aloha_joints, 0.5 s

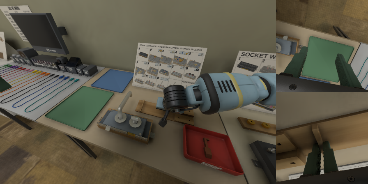R joints 134 36 -110 119 -117 82 -72, 531 -176 22, 46 -18 -87, 35 94 0, 7. L joints 160 58 -87 108 -58 115 -141, 403 301 305, 1 -1 -100, 33 95 0, 54. Torso joints 328. Base. Camera 224 -5 417, 76 -4 -65, -5 -100 0
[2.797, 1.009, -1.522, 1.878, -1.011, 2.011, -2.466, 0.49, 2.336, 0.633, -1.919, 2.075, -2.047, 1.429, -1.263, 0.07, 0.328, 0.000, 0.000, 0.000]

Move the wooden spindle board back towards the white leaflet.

[2.797, 1.008, -1.522, 1.878, -1.011, 2.011, -2.466, 0.49, 2.374, 0.659, -1.892, 2.079, -1.999, 1.446, -1.306, 0.00, 0.328, 0.000, 0.000, 0.000]
